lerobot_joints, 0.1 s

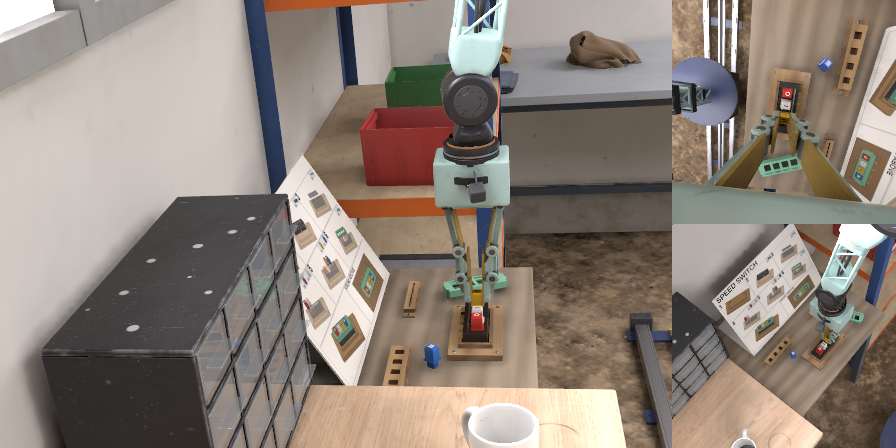R joints -8 37 133 1 10 -83, 576 75 87, 0 0 -100, 100 0 0, 17. Torso joints 160. Camera 501 1430 804, 20 -90 -39, -98 -18 -10
{"j1.pos": -7.8, "j2.pos": 36.9, "j3.pos": 133.1, "j4.pos": 0.7, "j5.pos": 10.0, "j6.pos": -82.8, "grip.pos": 9, "t1.pos": 159.5}

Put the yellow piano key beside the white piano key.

{"j1.pos": -7.8, "j2.pos": 37.2, "j3.pos": 133.1, "j4.pos": 0.7, "j5.pos": 9.7, "j6.pos": -82.8, "grip.pos": 4, "t1.pos": 159.5}
